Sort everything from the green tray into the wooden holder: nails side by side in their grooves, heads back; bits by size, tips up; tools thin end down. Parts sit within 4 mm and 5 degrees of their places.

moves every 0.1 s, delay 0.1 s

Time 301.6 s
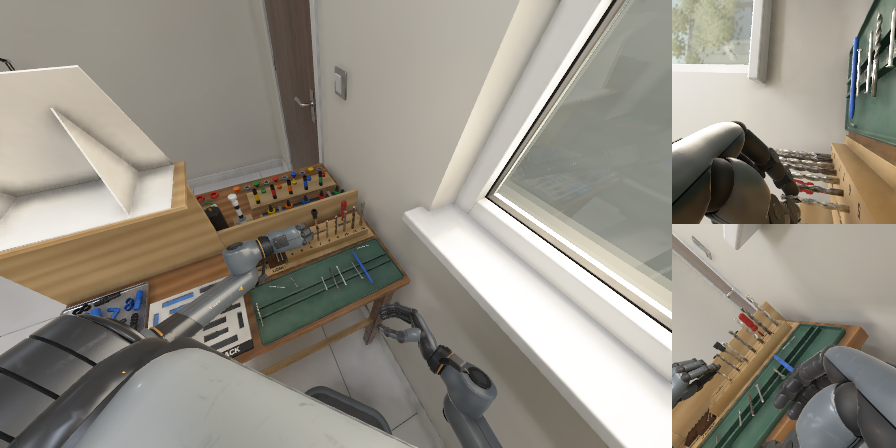C548 R533653296405518526529517594031t517523623i526570625m506570624r485570621e576615177 L477644362538548579413548513000t517463624i524444625m506455563r486457556e404609252 E520548

Lm500500506r500501505
Lm500500506r500501505
Lm500500506r500501505
Lm500501505r500501504
Lr500501504
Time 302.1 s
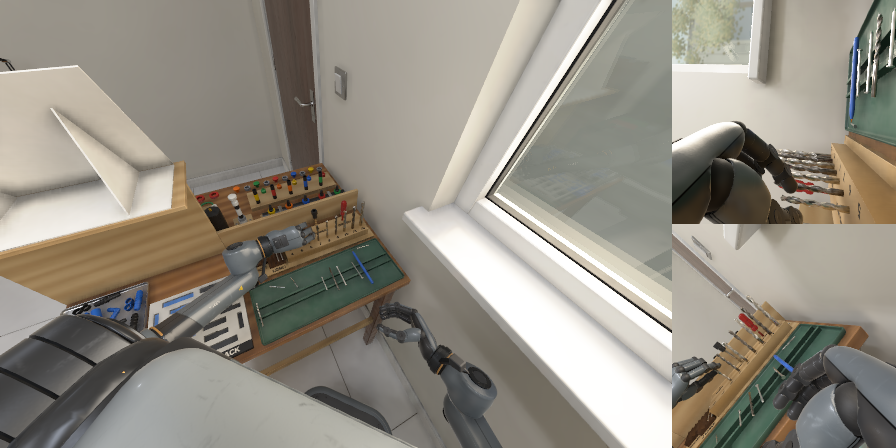C548 R533653296405518526529517594031t517523623i526570625m506570624r485570621e576615177 L477644362538548579413548513005t516468624i525439625m506456571r487459563e404609252 E520548

hold
Lm500500501
hold
L499496496
L499491489t500499500
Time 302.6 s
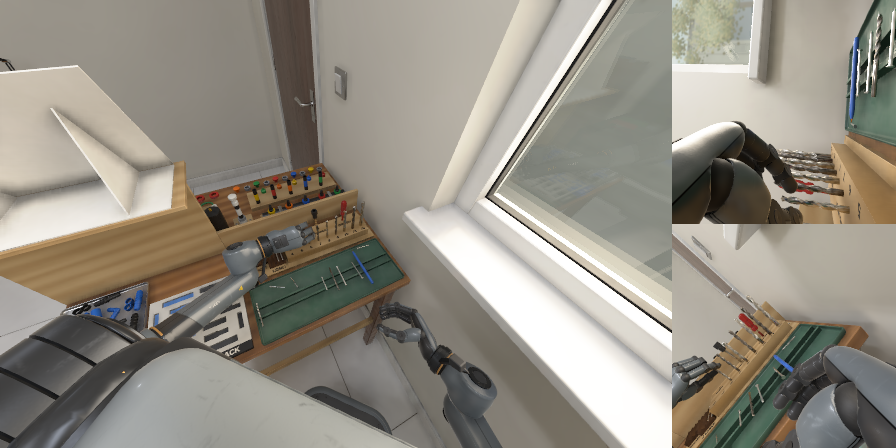C548 R533653296405518526529517594031t517523623i526570625m506570624r485570621e576615178 L477644362538548579413548513004t516468624i525439625m506456575r487460567e404609252 E520548

L503484480t501495499i500503499m500500499r500500499
L510478474499499500500t500499500i500501500m500500501r500500499
L521481476495496503500t501497499i500503499m500500499
L531487482491493506500t500502501i500499501m500500501r500500501
L533492489488491506500t500502500r500500501
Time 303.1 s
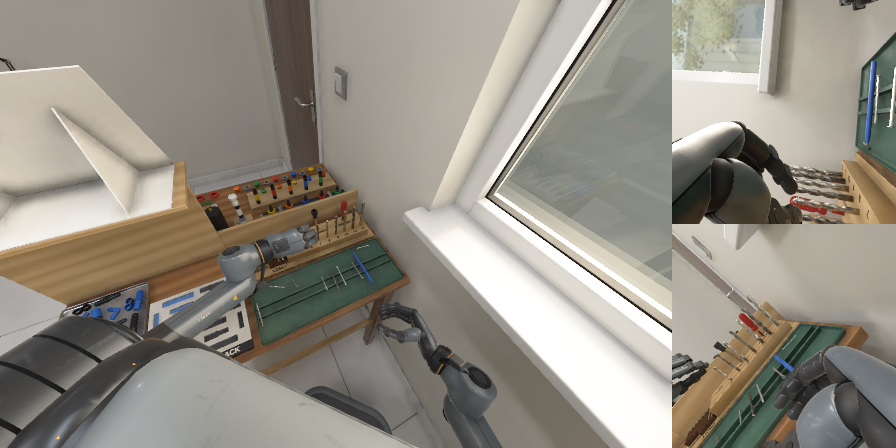C548 R533653296405517526529517594031t517523623i526570625m506570624r485570621e577615178 L482636352535551578412547509001t517466623i525441624m506456575r487460566e399605246 E520548

L532496493487490506500
L530499495487490507500
L529502496486489507500
L529505498485488508500
L531507498485488509500m500500499e524501550
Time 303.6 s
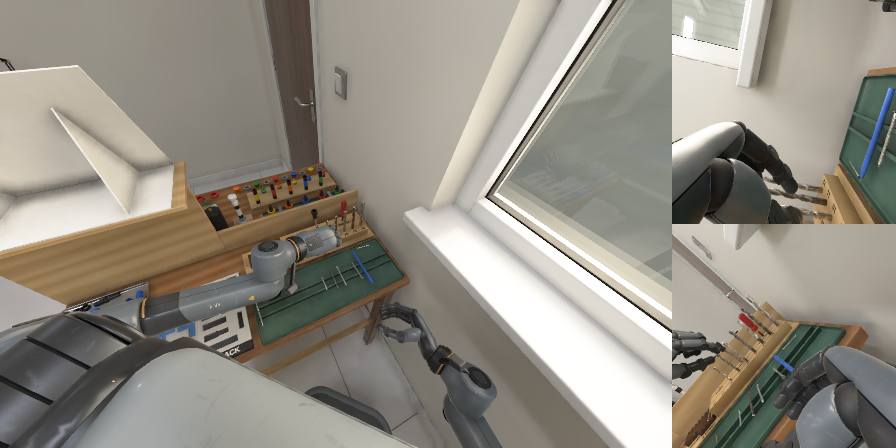C548 R533653296405518526529517594031t517523623i526570625m506570624r485570621e577615177 L498635347513572568408534482003t517468623i525439625m506456575r487460567e394593269 E520548

L533510498484487509500e537515542
L535513498483486509500
L534519498483485509500
L532523497484485509500
L525525496486487507500
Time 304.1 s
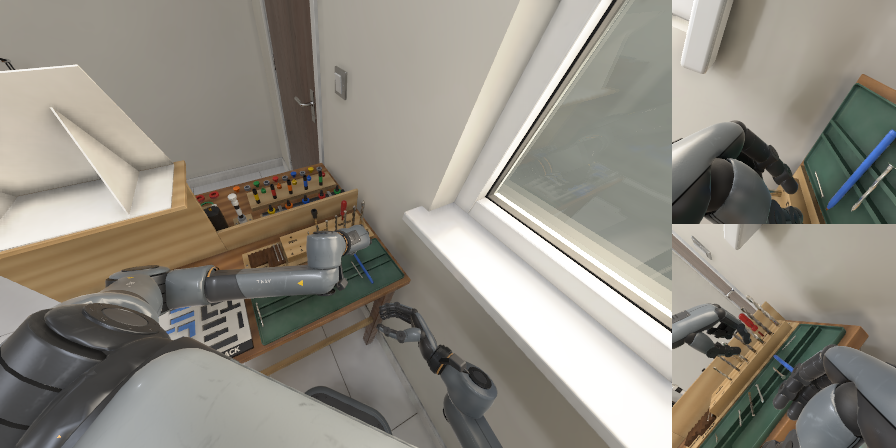C548 R533653296405518526529517594031t517523623i526570625m506570624r485570621e576615177 L515643345485589543413509451003t517468623i525439625m506456575r487460567e415600291 E520548

L516525496490489504500
L507520496494493502500
L502512497497496501500
L500506499
hold
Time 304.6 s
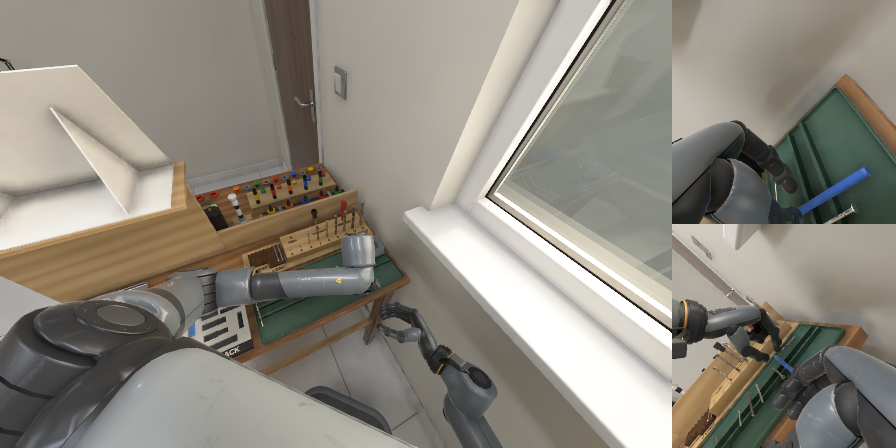C548 R533653296405518526529517594031t517523623i526570625m506570624r485570621e577615177 L523654343472593523423492437003t517468623i525439625m506456575r487460567e431607294 E520548

hold
hold
hold
L500506500
L501512500
L501514500
